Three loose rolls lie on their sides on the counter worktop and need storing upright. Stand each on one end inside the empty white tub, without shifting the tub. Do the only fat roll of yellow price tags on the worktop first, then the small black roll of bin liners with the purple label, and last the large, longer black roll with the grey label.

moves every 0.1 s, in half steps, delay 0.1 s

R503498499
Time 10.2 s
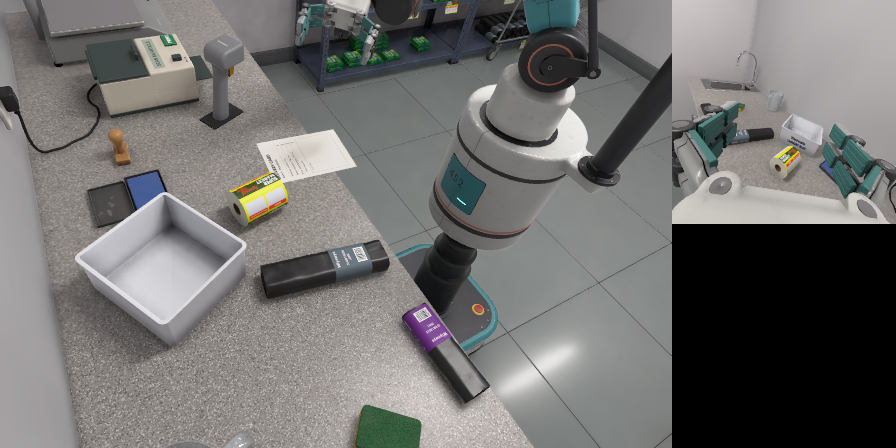C551 R506607448477507403403493522120e575513482

R501500494503504499500
R494506484508508497500
R485518469516516494500
R475530453525524489500
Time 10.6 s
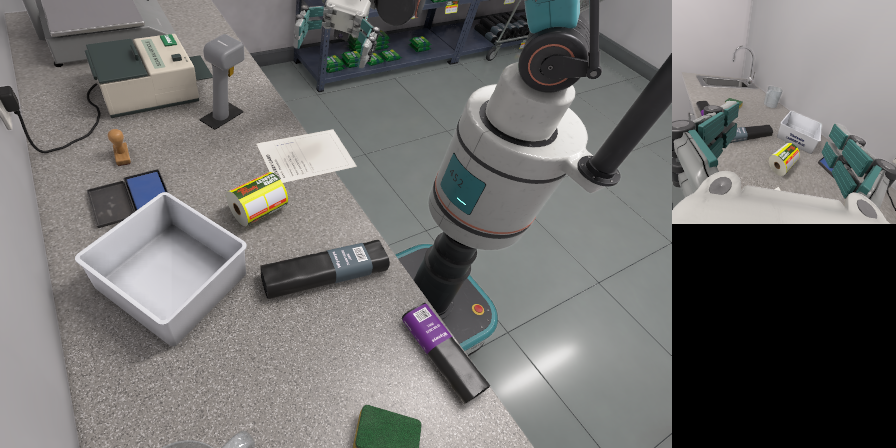C551 R504608446473511404404494526120e576512481

R466540439533534484500
R461546427539542478500
R458550424540544474500
R457552426540546470500
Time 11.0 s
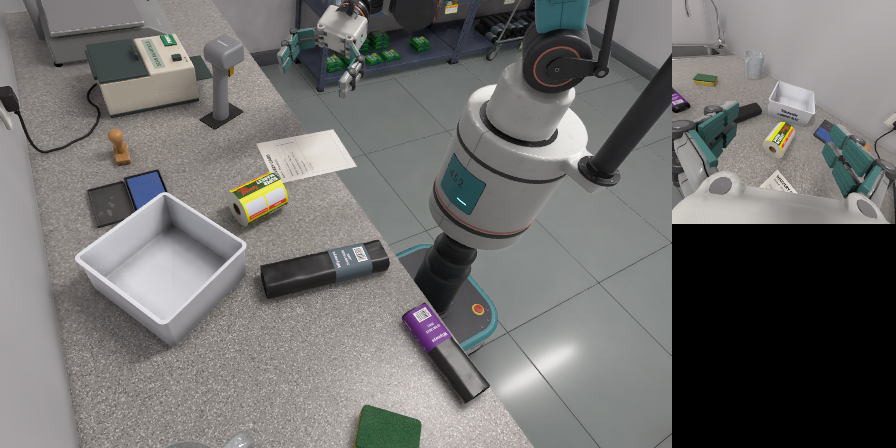C551 R494620429452543424415498553120e588505465

R460546433535544472500
R466538440529538476500
R475528453521530479500
R483516470513520486500
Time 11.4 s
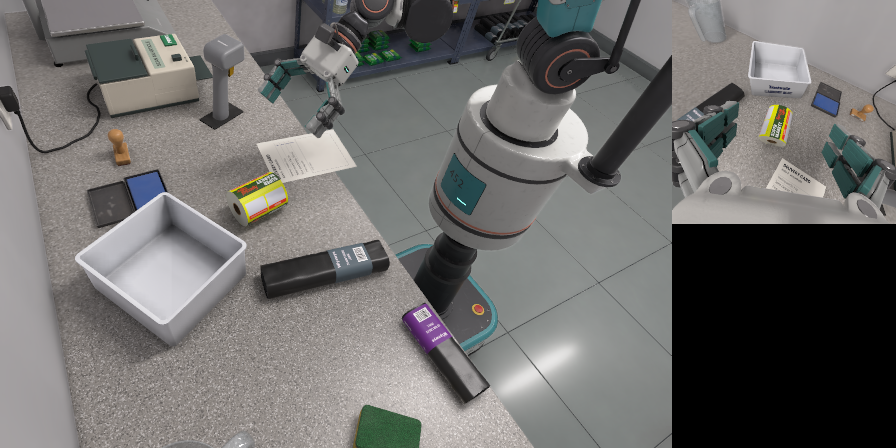C551 R487629417445566448431500573120e593503457

R493506486506512492500
hold
R502498501
hold
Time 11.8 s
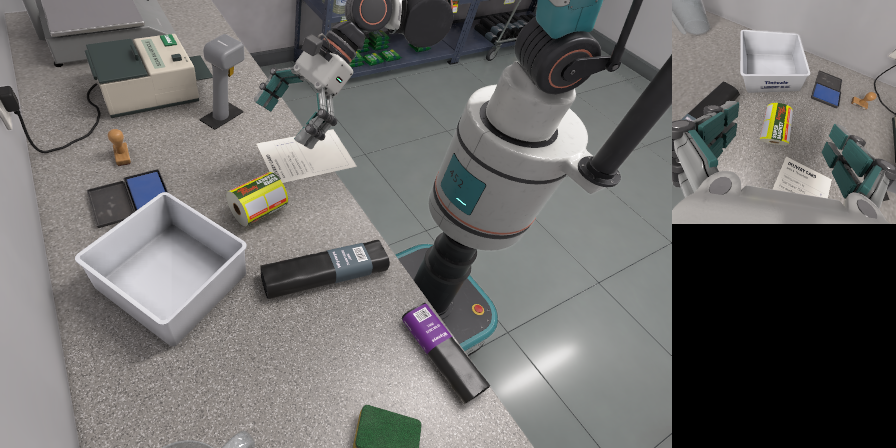C551 R485631414445571455437500578120e593503454

hold
hold
R504496502
R504494502
hold
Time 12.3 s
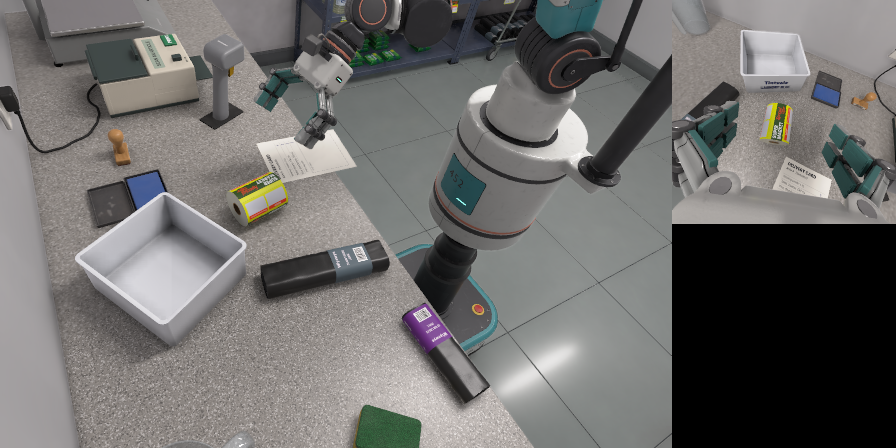C551 R485631414445571455437500578120e593503454

hold
hold
R502502501
R504516502e498518499
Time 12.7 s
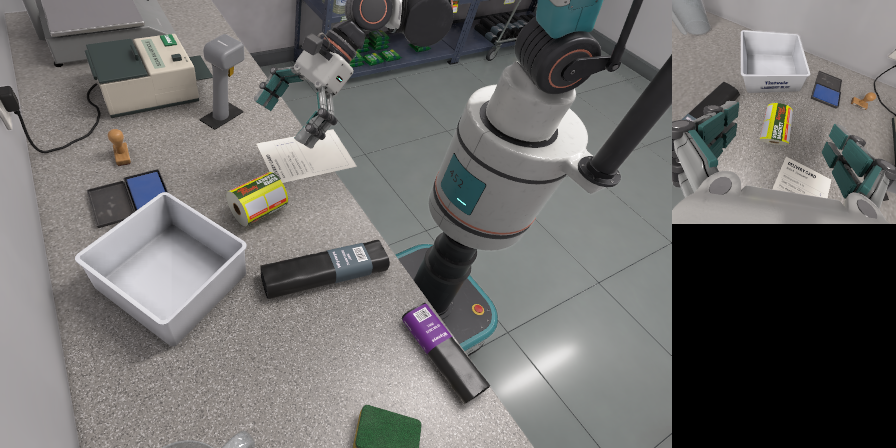C551 R485630414445571455437500578120e594503454

R504532502e498536499
R502542501e496546498
R502548501e488546497
R502546501e488544497
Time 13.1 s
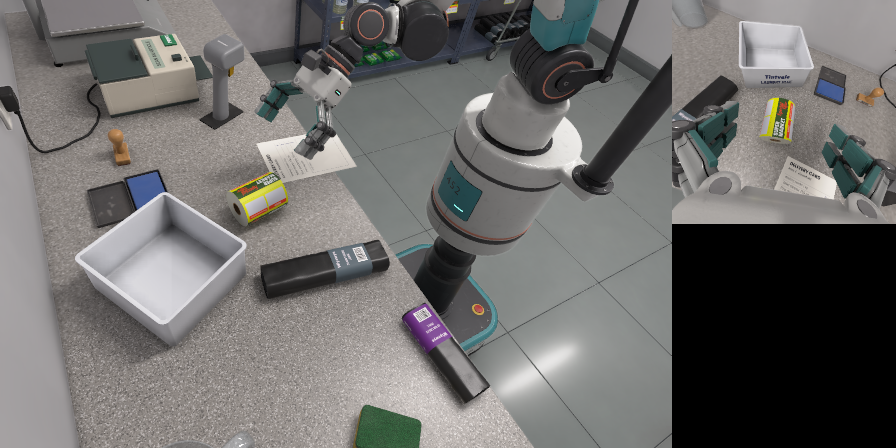C551 R485639414445571455437500578120e593509454

R501538503e498542499
R501536503e500542500
R502532501e504540500
R502520501e513532501
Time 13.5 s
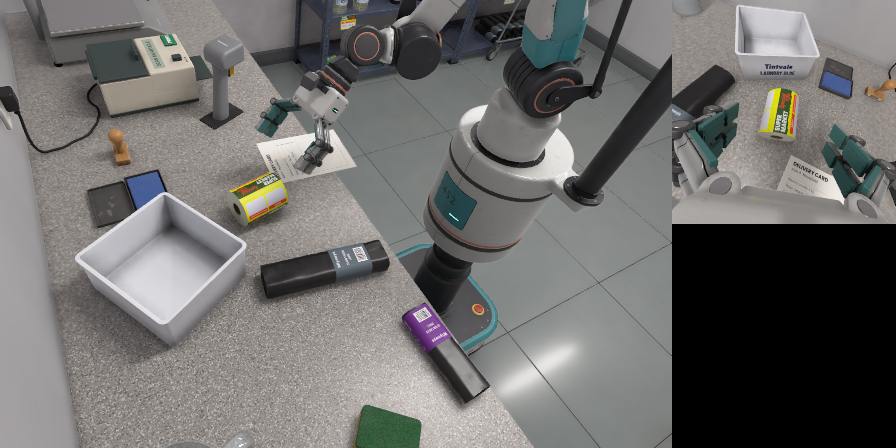C551 R485649414445571455437500578120e592521454

hold
R504498502
hold
hold
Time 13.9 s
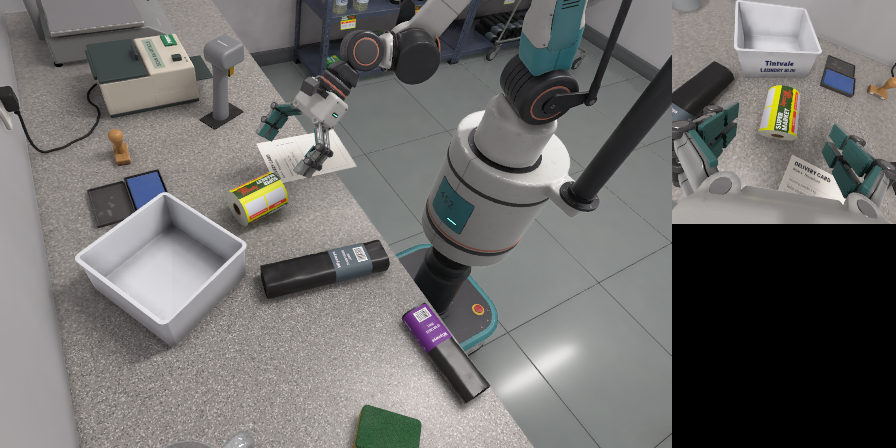C551 R486650414445571455437500578120e594523454

hold
R499508497
R494522495502498501500
R485540489
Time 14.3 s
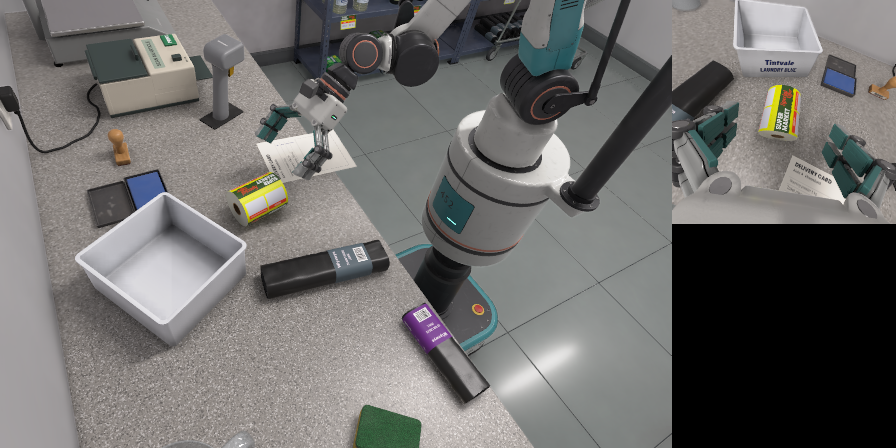C551 R485653414445571455436500577120e590524454

R481554485500498500500
R481562485500498500500
R481564485500498500486
R484554486
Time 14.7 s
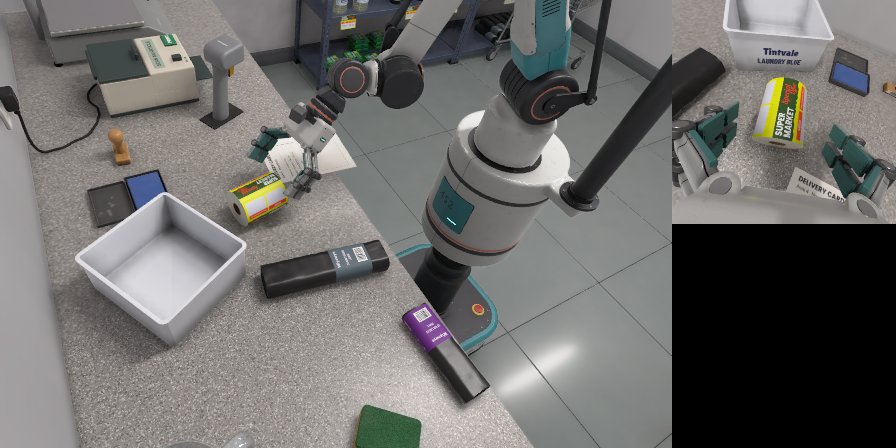C551 R480664410445570455436500577120e577529451

R490540489
R496522494
R498510499
R500502500
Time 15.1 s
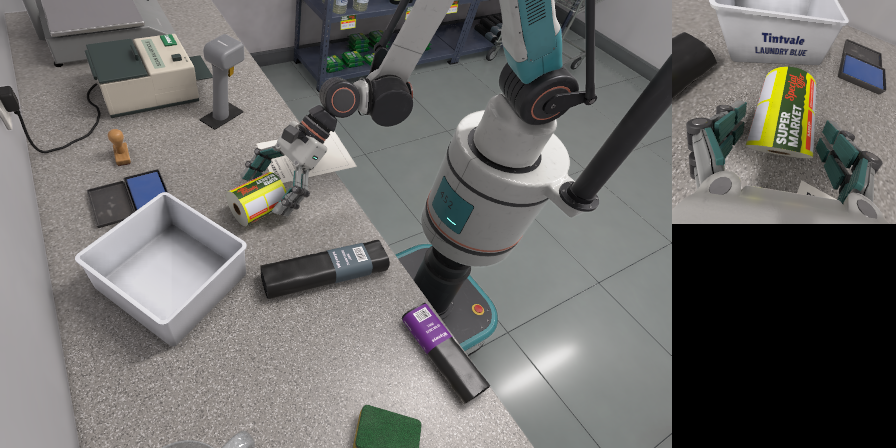C551 R478673408446570454435500576106e566536448

hold
hold
R502498501500500500461
hold
hold
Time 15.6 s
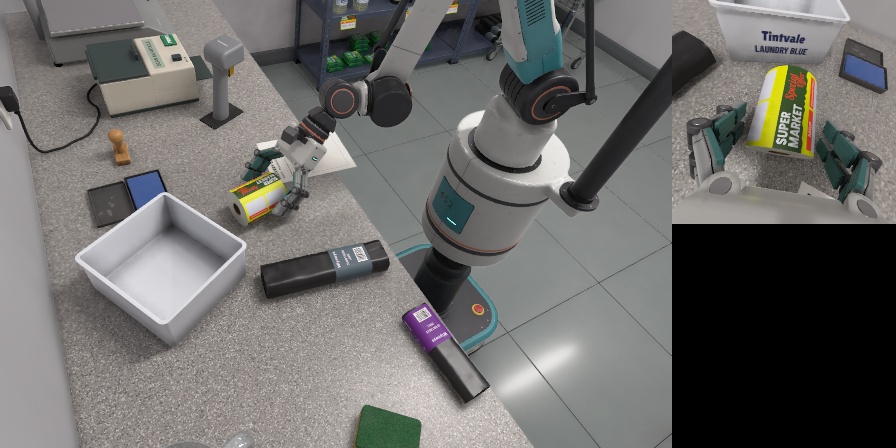C551 R478673408446571454435500576106e565536448

hold
hold
hold
hold
R500490500
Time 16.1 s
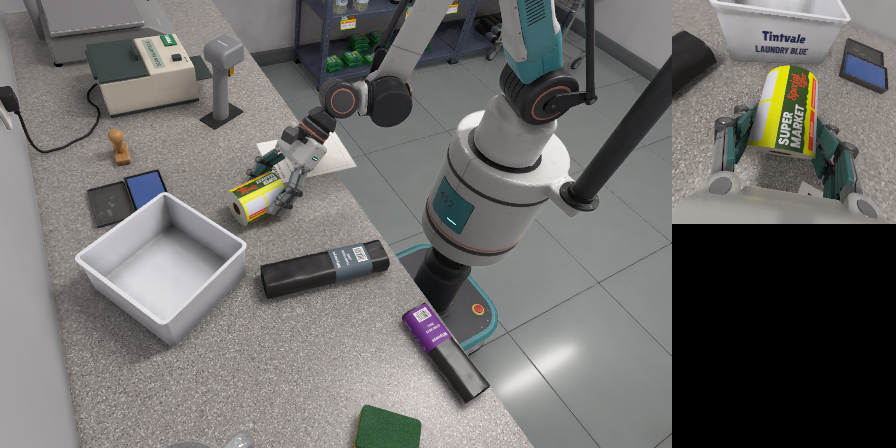C551 R478673408446571454435500576078e565536448

R500480500
R504462502
R504446502
R504436502
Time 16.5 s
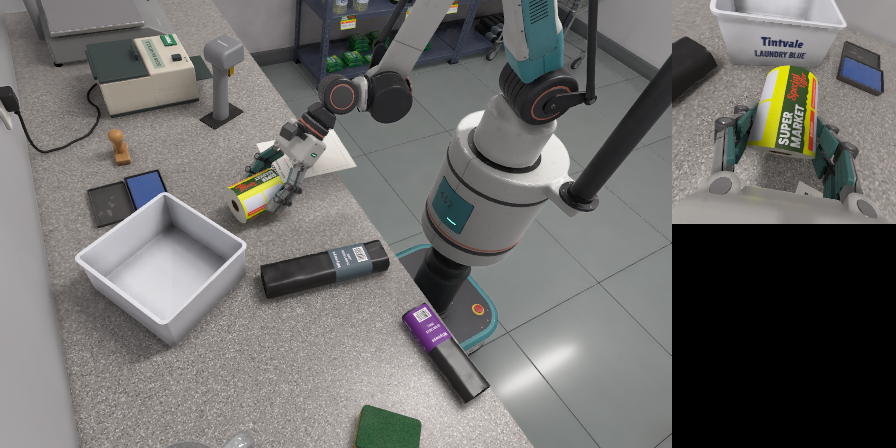C551 R477669408446571455435500576078e569534448

R504436502
R502450501
R502468501
R500484500
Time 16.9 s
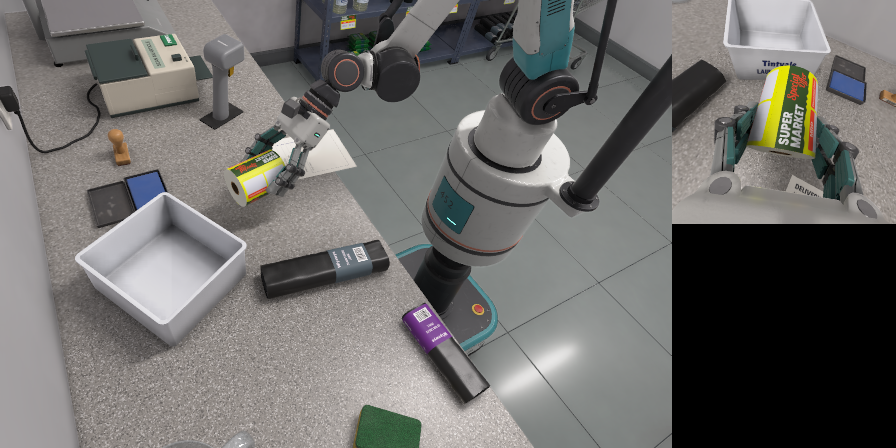C551 R478657408446571455435500576078e581527451

hold
R502496501
hold
hold
R499490497505494504500
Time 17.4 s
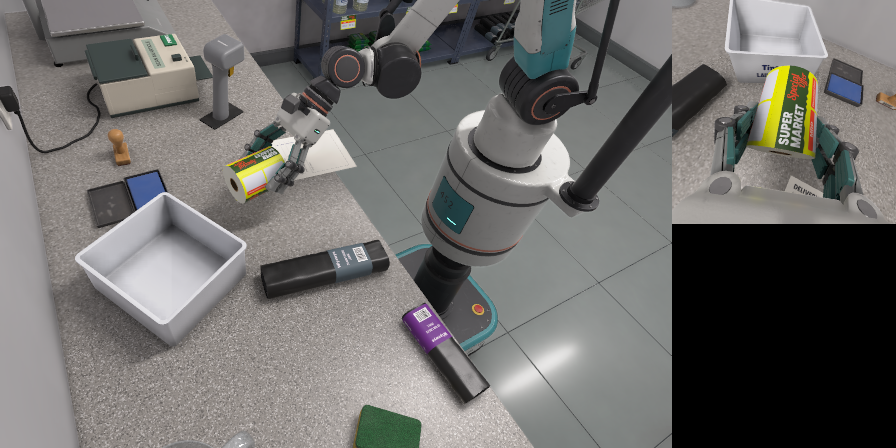C551 R478656408446571454435500576078e583527451

R497484492509488509500
R491474485515478516500
R487466476521468521500
R482460472528462526500
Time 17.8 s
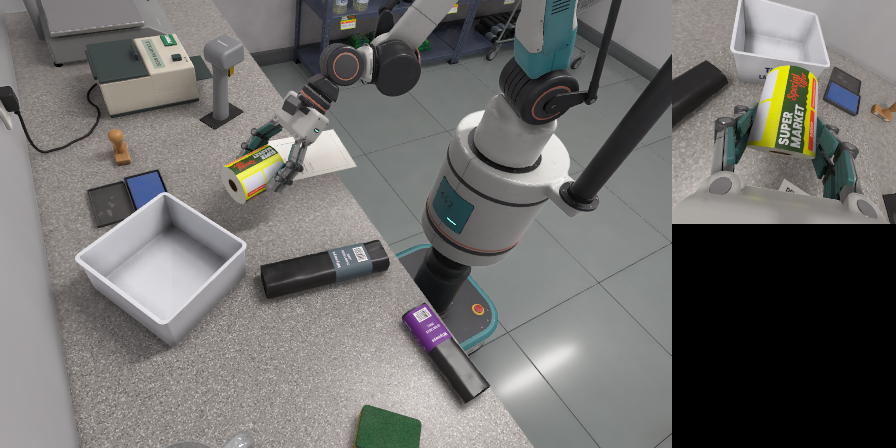C551 R476653406446571454429490569078e585526451

R479460469531458529500
R478460466532456530500
R476462465532456530500
R475464467531456529500
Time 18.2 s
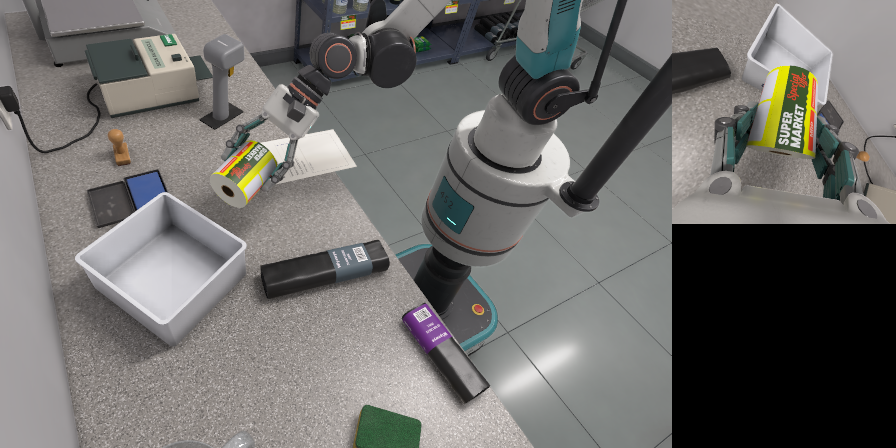C551 R471645399446571454416461538078e588525450

R475466467531456529500
R474470464531456529500
R473474463531456529500
R473476463532456530500
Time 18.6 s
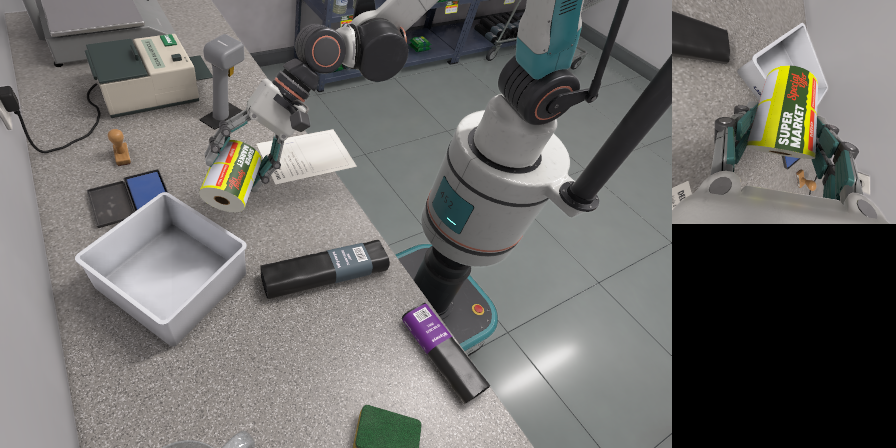C551 R465638390447571454423436491078e587525448

R473480463532458530500
R473482463531456529500
R471484463531456529500
R470488464531456529500
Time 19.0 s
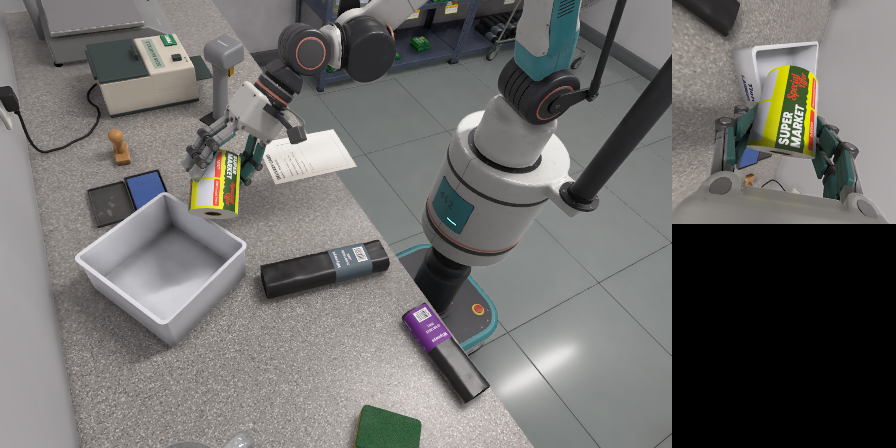C551 R458635381447571454449429451078e583527444

R473492463531456529500
R473494463532456530500
R472494465532456530500
R472496465531456529500
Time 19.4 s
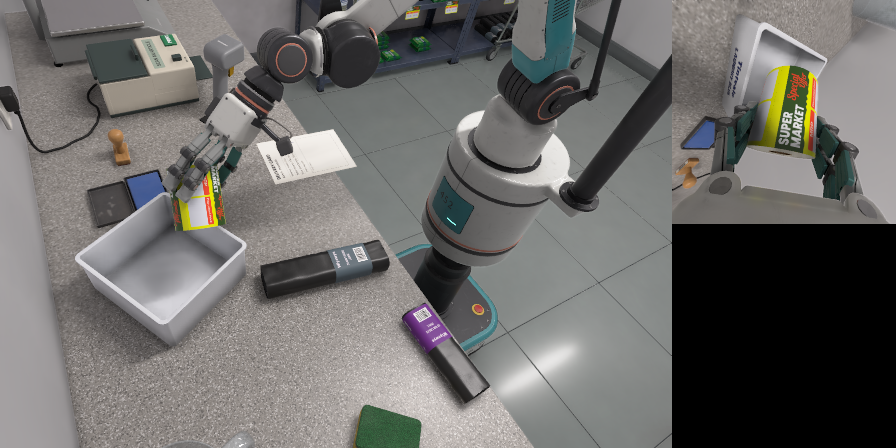C551 R451634372447571453486438423078e578530441

R472498465531456529500
R472498465532456530500
R474500466532458530500
R475502467531456529500
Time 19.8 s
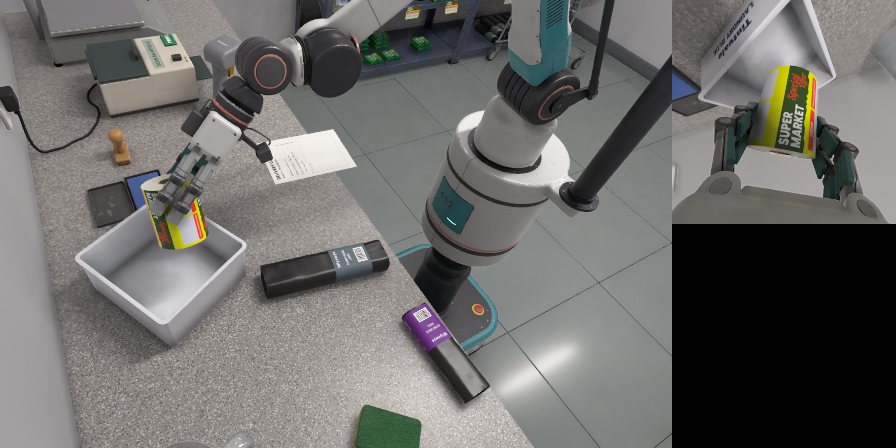C551 R445635365447570453522457412078e573533437

R475502467531456529500
R476500471530460527500
R480500476525466522500
R488498483517476516500
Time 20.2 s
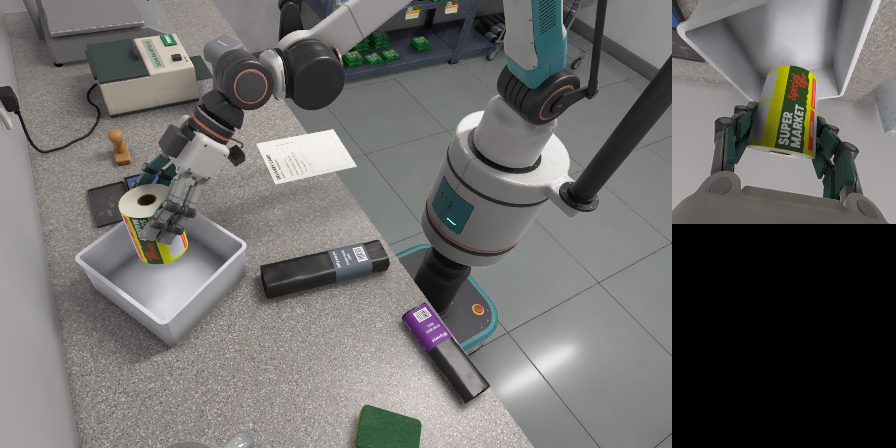C551 R438636357447571453559490420078e567539433

R493496490510486511500
R499496497504492506500
R502496501
R501496503500500500500
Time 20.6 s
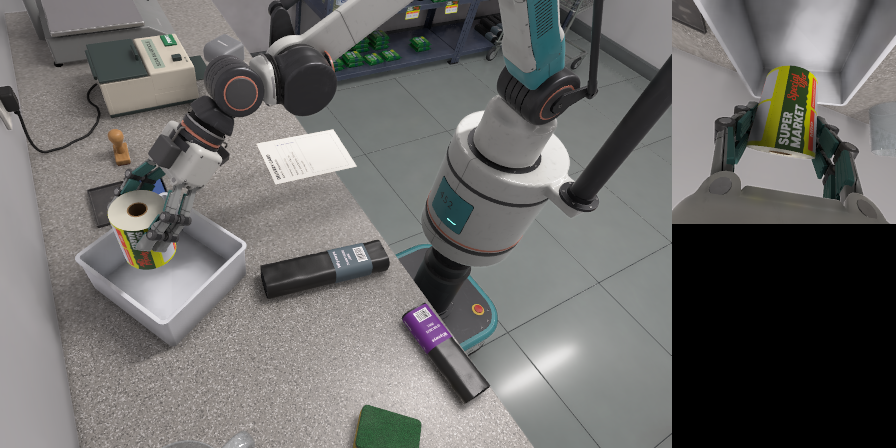C551 R436636355447570452567500426078e566539432

hold
hold
R504506502
R502520501
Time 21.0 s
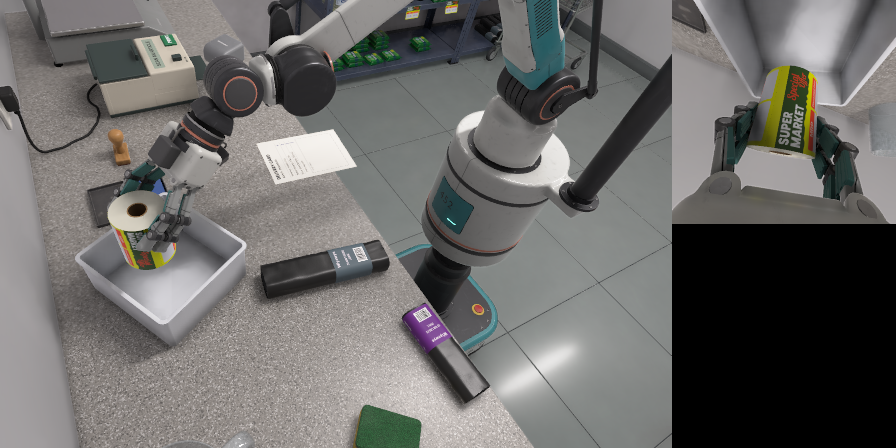C551 R436637355447570452567500426078e566540432

R500540500
R500556500
R502568501
R503572503
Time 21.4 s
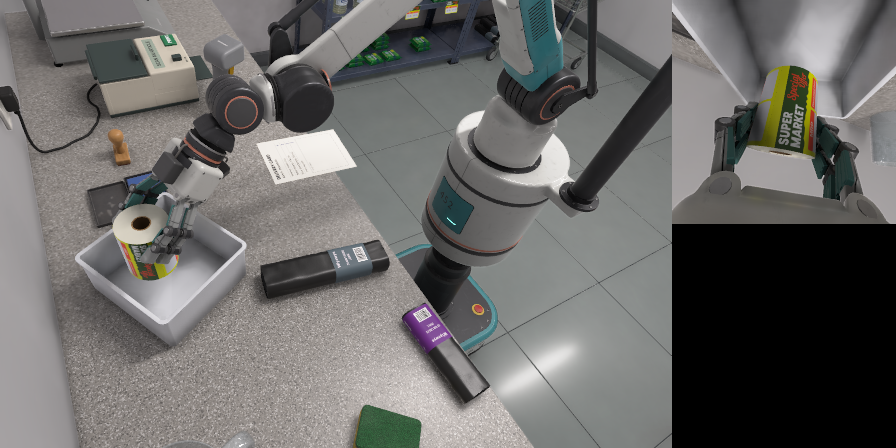C551 R436646354447570452567500426078e562543430

R503562503
R503550503
R504532502
R504520502
